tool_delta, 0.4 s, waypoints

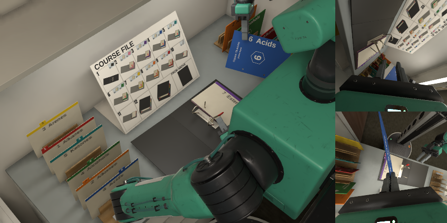R 273 939 1053, 10 91 -41, -33 -36 -87, 2. L 187 1107 791, -25 24 94, -48 -87 9, 28. Base. Camera 2086, 0 79 61, 100 0 0

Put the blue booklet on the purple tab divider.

R471497544467480531498 L453451502463478473500 B500500500
